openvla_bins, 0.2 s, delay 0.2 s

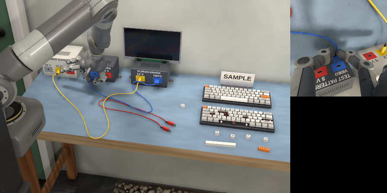R -251 -77 1737, -24 57 78, -91 -42 3, 0, tips 0 -20 175, 30 126 155, 0 4 173, -30 126 156. Camera 1822, 0 -81 -58

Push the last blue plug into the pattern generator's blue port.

128 128 127 134 114 148 0 128 128 128 128 128 128 128 128 128 128 128 128
